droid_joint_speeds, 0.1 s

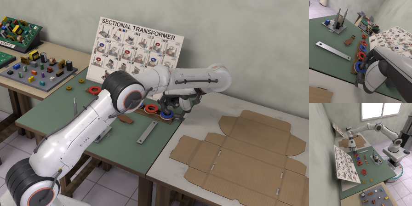R joints 34 50 58 6 109 -150, 664 -225 17, 3 11 -99, 26 96 11, 4, tips 24 48 154, 25 85 157, 9 62 95, -14 59 82, -31 58 75. Torso joints 357. Base. Camera -444 -493 899, 77 24 -58, 33 -94 5

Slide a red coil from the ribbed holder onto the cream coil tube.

[0.00, 0.00, 0.00, 0.00, 0.00, 0.00, 0.97, 0.000, 0.000, 0.000, 0.000, 0.000, 0.000, 0.000, 0.017, 0.027, 0.001, -0.034, 0.026, 0.000, -0.012, 0.052, 0.000, 0.000, 0.000, 0.00]
